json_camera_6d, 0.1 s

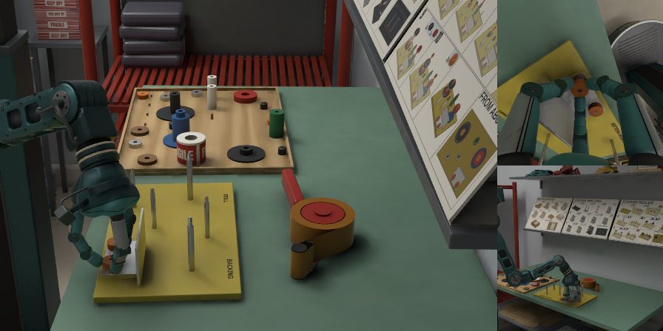R -213 141 1172, -1 90 44, -54 -37 75, 23, tips 0 -20 152, 16 9 152, -18 10 152. Base. Camera 688, 1 -90 -44
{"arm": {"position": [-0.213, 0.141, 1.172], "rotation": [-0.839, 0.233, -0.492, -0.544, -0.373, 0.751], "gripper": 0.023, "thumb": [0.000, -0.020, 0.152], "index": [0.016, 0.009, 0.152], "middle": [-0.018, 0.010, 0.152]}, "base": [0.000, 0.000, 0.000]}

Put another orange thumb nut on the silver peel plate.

{"arm": {"position": [-0.213, 0.141, 1.171], "rotation": [-0.839, 0.233, -0.492, -0.545, -0.372, 0.752], "gripper": 0.027, "thumb": [0.000, -0.022, 0.152], "index": [0.018, 0.011, 0.152], "middle": [-0.020, 0.012, 0.153]}, "base": [0.000, 0.000, 0.000]}
